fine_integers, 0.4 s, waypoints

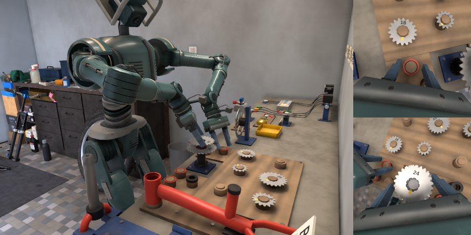R 385 -18 117, 43 25 -87, 50 -87 -1, 99. L 420 126 41, 43 -20 -88, -42 -91 0, 54. Base. Camera 777 -834 469, -50 82 -28, 86 51 -3
38463,-1798,11723,-28103,-7451,-7463,9932,42043,12580,4079,28755,-6363,7262,5423,0,0,0

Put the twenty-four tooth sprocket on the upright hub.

38463,-1798,10323,-28145,-7331,-7502,9353,42043,12580,3479,28855,-6398,7135,5423,-53,-20,-1
